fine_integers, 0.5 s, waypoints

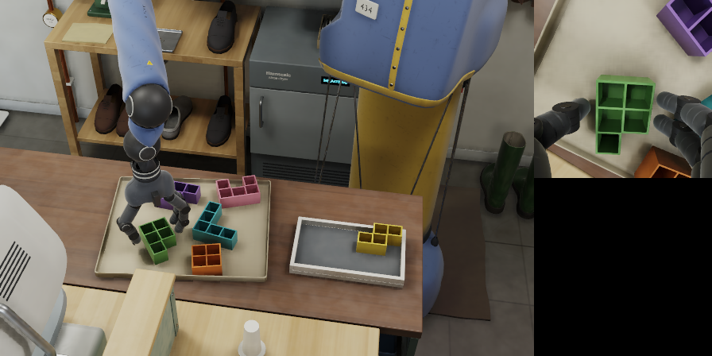R 854 -222 47, -1 0 -100, -87 50 1, 78, tips 0 -51 176, 15 49 178, -15 49 178. Base. Camera 1671 592 1266, -62 -39 -68, -53 85 1
85378,-22152,4706,15726,-27110,-152,7794,0,-5102,17644,1517,4941,17788,-1517,4944,17795,0,0,0

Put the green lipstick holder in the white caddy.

85368,-22073,4359,15734,-27116,-144,7708,0,-4862,17645,1517,4706,17789,-1517,4709,17797,-4,6,0
